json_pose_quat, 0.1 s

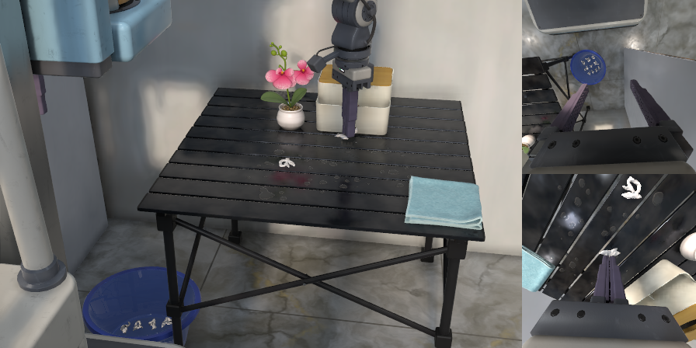R 696 -505 503, 0 0 -100, 82 57 0, 0. L 496 79 599, 0 0 -100, 0 100 0, 80. Camera -544 -572 1063, 87 17 -47, 19 -98 -1
{"right": {"position": [0.696, -0.505, 0.503], "rotation": [0.002, 0.462, 0.887, 0.000], "gripper": 0.000}, "left": {"position": [0.496, 0.079, 0.599], "rotation": [0.000, 0.000, -1.000, 0.000], "gripper": 0.080}}

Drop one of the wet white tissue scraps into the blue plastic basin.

{"right": {"position": [0.693, -0.493, 0.512], "rotation": [0.000, 0.462, 0.887, -0.001]}}
